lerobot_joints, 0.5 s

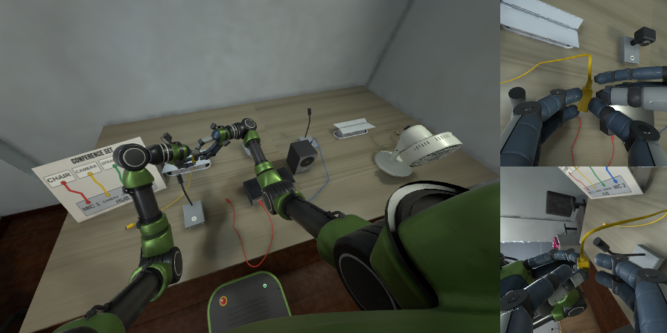R joints -4 39 64 111 -102 98, 622 45 1059, -22 90 -39, 28 -32 -91, 27, tips 0 -22 145, 12 22 147, -12 21 146. L joints -2 22 121 54 -96 121, 598 75 1053, 44 -28 -85, 5 -94 33, 7, tips 0 13 145, 12 -10 146, -12 -12 146. Torso joints 562. Base. Camera 108 -22 1562, 60 -18 -78, -28 -96 0
{"right_j1.pos": -4.0, "right_j2.pos": 39.5, "right_j3.pos": 64.3, "right_j4.pos": 110.7, "right_j5.pos": -102.1, "right_j6.pos": 97.6, "right_grip.pos": 21, "right_thumb_x.pos": 0.0, "right_thumb_y.pos": -22.4, "right_thumb_z.pos": 145.3, "right_index_x.pos": 11.5, "right_index_y.pos": 21.6, "right_index_z.pos": 146.9, "right_middle_x.pos": -11.5, "right_middle_y.pos": 21.1, "right_middle_z.pos": 146.2, "left_j1.pos": -2.4, "left_j2.pos": 22.2, "left_j3.pos": 120.9, "left_j4.pos": 53.9, "left_j5.pos": -96.2, "left_j6.pos": 120.9, "left_grip.pos": 6, "left_thumb_x.pos": 0.0, "left_thumb_y.pos": 13.3, "left_thumb_z.pos": 145.3, "left_index_x.pos": 11.5, "left_index_y.pos": -9.7, "left_index_z.pos": 146.1, "left_middle_x.pos": -11.5, "left_middle_y.pos": -12.3, "left_middle_z.pos": 146.2, "t1.pos": 561.6, "forward.pos": 0.0, "left.pos": 0.0, "turn_left.pos": 0.0}

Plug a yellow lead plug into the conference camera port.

{"right_j1.pos": -6.0, "right_j2.pos": 38.5, "right_j3.pos": 64.6, "right_j4.pos": 109.9, "right_j5.pos": -100.7, "right_j6.pos": 95.8, "right_grip.pos": 21, "right_thumb_x.pos": 0.0, "right_thumb_y.pos": -22.6, "right_thumb_z.pos": 145.4, "right_index_x.pos": 11.5, "right_index_y.pos": 21.5, "right_index_z.pos": 146.1, "right_middle_x.pos": -11.5, "right_middle_y.pos": 21.2, "right_middle_z.pos": 146.1, "left_j1.pos": -2.4, "left_j2.pos": 22.2, "left_j3.pos": 120.9, "left_j4.pos": 53.9, "left_j5.pos": -96.2, "left_j6.pos": 120.9, "left_grip.pos": 0, "left_thumb_x.pos": 0.0, "left_thumb_y.pos": 6.7, "left_thumb_z.pos": 143.1, "left_index_x.pos": 11.5, "left_index_y.pos": -2.0, "left_index_z.pos": 142.6, "left_middle_x.pos": -11.5, "left_middle_y.pos": -8.1, "left_middle_z.pos": 144.9, "t1.pos": 561.6, "forward.pos": 0.0, "left.pos": 0.1, "turn_left.pos": 0.0}
